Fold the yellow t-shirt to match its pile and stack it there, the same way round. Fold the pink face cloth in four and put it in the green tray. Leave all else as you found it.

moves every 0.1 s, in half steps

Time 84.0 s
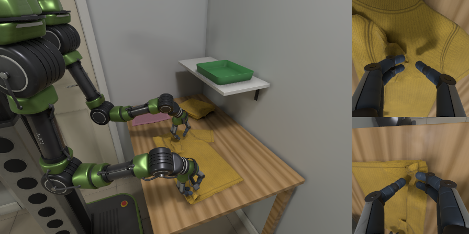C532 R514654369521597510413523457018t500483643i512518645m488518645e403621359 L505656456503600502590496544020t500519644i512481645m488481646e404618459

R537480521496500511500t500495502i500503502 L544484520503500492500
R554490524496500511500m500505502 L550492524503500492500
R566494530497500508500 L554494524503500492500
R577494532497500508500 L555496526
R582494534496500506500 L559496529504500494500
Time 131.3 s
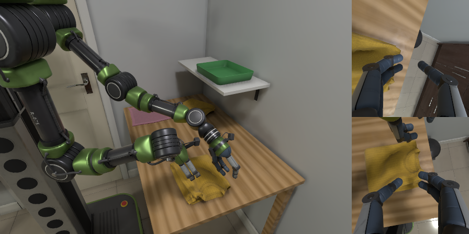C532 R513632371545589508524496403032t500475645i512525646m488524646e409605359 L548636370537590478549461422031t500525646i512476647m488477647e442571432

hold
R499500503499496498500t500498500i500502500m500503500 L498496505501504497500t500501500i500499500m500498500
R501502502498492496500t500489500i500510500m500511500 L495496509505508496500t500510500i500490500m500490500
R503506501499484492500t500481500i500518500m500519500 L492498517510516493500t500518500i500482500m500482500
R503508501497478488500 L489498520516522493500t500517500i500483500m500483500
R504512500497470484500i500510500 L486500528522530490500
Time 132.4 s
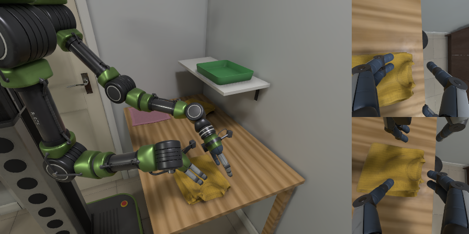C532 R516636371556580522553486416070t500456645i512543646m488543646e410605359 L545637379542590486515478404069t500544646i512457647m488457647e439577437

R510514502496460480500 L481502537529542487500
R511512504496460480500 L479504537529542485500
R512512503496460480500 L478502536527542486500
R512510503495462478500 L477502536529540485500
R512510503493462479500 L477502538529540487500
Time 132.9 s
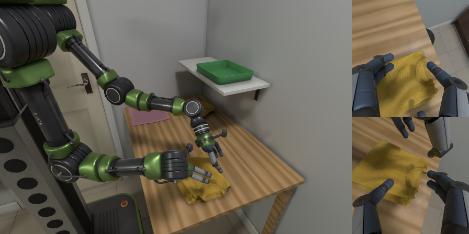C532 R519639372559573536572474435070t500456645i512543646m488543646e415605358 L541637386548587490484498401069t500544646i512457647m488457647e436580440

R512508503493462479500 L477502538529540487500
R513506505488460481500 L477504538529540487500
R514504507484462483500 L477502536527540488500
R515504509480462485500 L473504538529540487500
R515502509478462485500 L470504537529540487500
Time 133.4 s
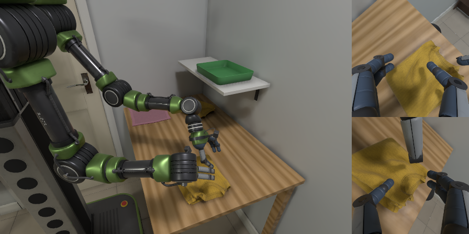C532 R522641373557568546582459459070t500456645i512543646m488543646e420605357 L537638394554584494458520412069t500544646i512457647m488457647e433584443

R515504509476462484500 L466506537529542487500
R516502511476464484500 L463506536529542487500
R515502513476464484500 L462508534529540487500
R516502512478464485500 L461508535529540487500
R516502512478462485500 L459508536529540487500
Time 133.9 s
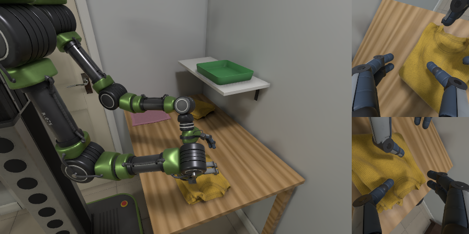C532 R526642375552570549583446490070t500456645i512543646m488543646e426604357 L530640401560580494438542434069t500544646i512457647m488457647e426589445

R516502512478462485500 L457508536527540488500
R517500514476462484500 L456510534529540487500
R516500517476464484500 L455510533527540488500
R515500515478468485500 L458508529526536489500
R515498513484472488500 L462506528522530490500
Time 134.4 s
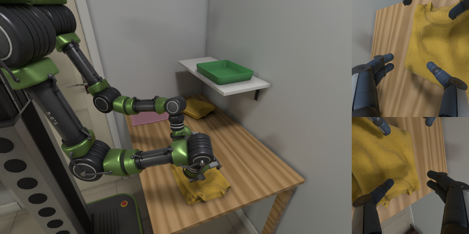C532 R529643378546573550576438520070t500456645i512543646m488543646e431603358 L522642408565576492427558464069t500544646i512457647m488457647e417595448

R510498509487478490500 L470506522518524492500
R508498508490484493500 L477504517515518494500
R502498505494490496500
hold
hold
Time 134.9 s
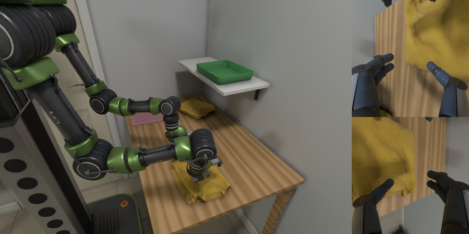C532 R531643379543574551570437533070t500456645i512543646m488543646e434603358 L518643411567574491426564478069t500544646i512457647m488457647e412597450

R498498501
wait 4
L498500501
hold
hold
hold
R496504502 L498504501
R496510502 L499510503
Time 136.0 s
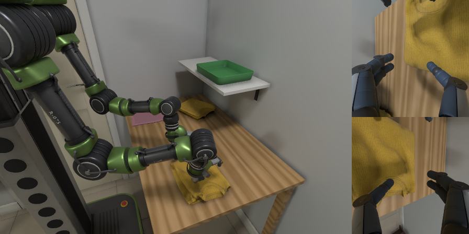C532 R531643379543574551570437533070t500456645i512543646m488543646e434603358 L518643411567574491426564478069t500544646i512457647m488457647e412597450

R495518502 L501518502
R495524502 L501524502
R495528504 L503530501
R495530504 L502532499
R495532502 L503532501
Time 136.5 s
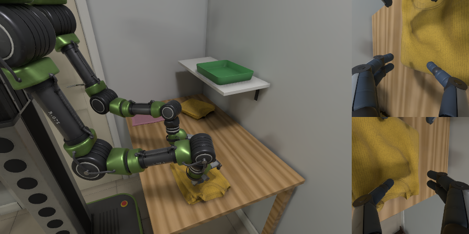C532 R531648380543574551570437533070t500456645i512543646m488543646e433603358 L518648411567574491426564478069t500544646i512457647m488457647e413597450

R495532502 L500530500
R495526502 L501526502
R495520502 L498520501
L500512500
R496506502
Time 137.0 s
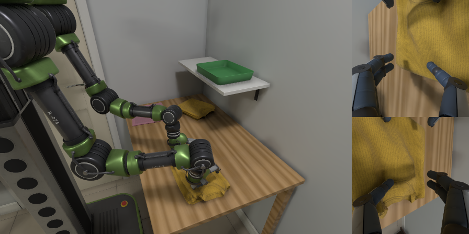C532 R530653380543574551570437533070t500456645i512543646m488543646e432603358 L519654411567574491426564478069t500544646i512457647m488457647e414597449

L498500501
hold
hold
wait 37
R498500501 L498502501
R498504501 L498506501
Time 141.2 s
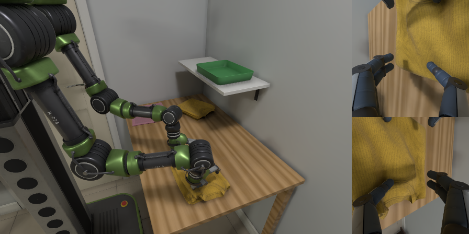C532 R530654380543574551570437533070t500456645i512543646m488543646e432603358 L519654411567574491426564478069t500544646i512457647m488457647e414597449

R498508501 L498508501
R498508501 L498508501
hold
hold
hold
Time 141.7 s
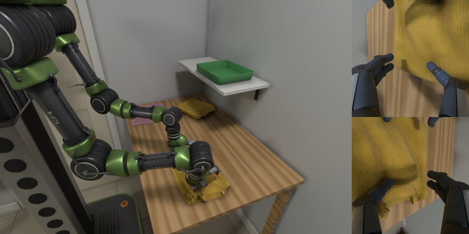C532 R530655380543574551570437533070t500456645i512543646m488543646e432603358 L519656411567574491426564478069t500544646i512457647m488457647e414596449

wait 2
R493498503 L493500503
R488498507 L488500507
R481500511 L481500511
R475498513 L475498513
R473498514 L473498514
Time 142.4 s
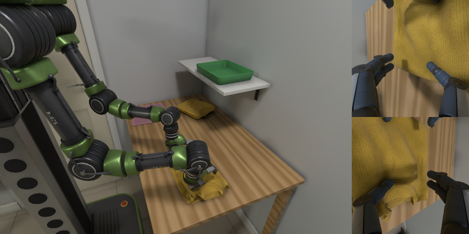C532 R527655382543574551570437533070t500456645i512543646m488543646e429604358 L516656412567574491426564478069t500544646i512457647m488457647e411598450

R471498515 L471498515
R472500516 L472500516
R472500516 L472500516
R476500515 L475502513
R481498511 L481500511
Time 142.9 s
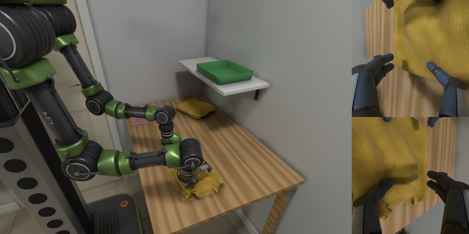C532 R522656384543574551570437533070t500456645i512543646m488543646e424604359 L511656415567574491426564478069t500544646i512457647m488457647e406600453

R488498507
hold
L496498502
hold
Lt500501499
hold
hold
Lt500501500
Rt500500501
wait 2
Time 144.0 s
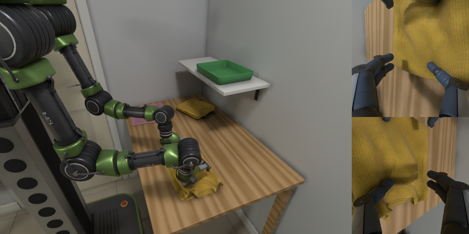C532 R521656385543574551570437533069t500456646i512543646m488543646e423604359 L510656416567574491426564478070t500544645i512457647m488457647e405600453

hold
Lt500500501
hold
Rt500499499
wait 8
Lt500500499
Rt500501500
hold
hold
hold
hold
Rt500499500
hold
hold
hold
hold
hold
Rt500500501
hold
hold
hold
Rt500499500
hold
hold
Rt500500499
hold
hold
hold
Rt500499500
hold
hold
hold
hold
R491500504 L491500504
R482502508 L484502509
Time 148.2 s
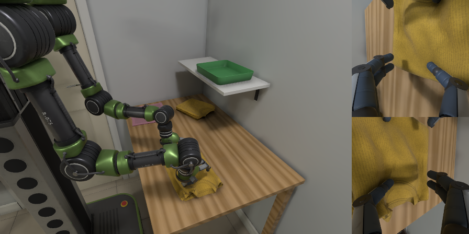C532 R521656385543574551570437533070t500456645i512543646m488543646e423604359 L510656416567574491426564478069t500544645i512457647m488457647e404600453

R471502515 L471502515500502500500t500500501
R463504521 L463502521
R452502525 L450502526
R443502529 L444502531t500501500
R438500534 L438502534
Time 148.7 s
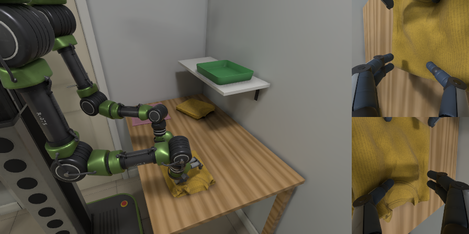C532 R513656390543574551570437533069t500456645i512543646m488543646e416605359 L501657420566574490426564479068t500543646i512457647m488457647e397603456

R436500534 L436500534t500502500
R436500534t500499501 L436500534
R436500534 L436500534t500503500
R436500534 L436500534
R436500534t500498500 L436500534
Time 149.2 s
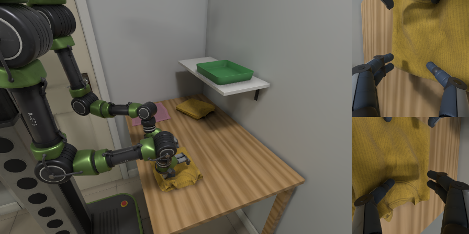C532 R500657397544575550570437533068t500457646i512543646m488543646e404604357 L489657427566574490426564479069t500543646i512457647m488457647e383605461

R436500534 L436500534t500503500
R436500534t500497500 L436500534
R436500534 L436500533
R436500534 L436500534
R436500533 L436500534
